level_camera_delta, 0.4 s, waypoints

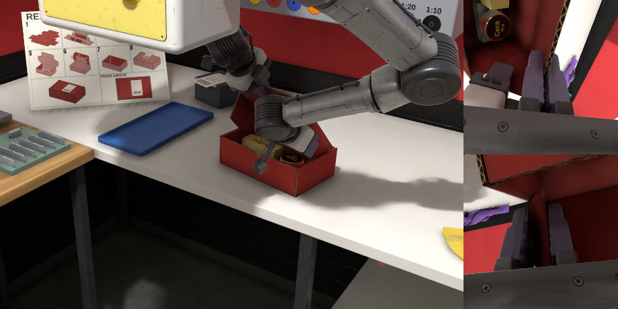R 187 589 1229, 53 64 56, -69 -6 72, 18. L 80 474 1285, 46 73 50, 50 -68 54, 2. Camera 701, 1 45 89, 100 -3 0

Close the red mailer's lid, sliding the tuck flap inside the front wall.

R498498499500501500500 L499500500499500501498
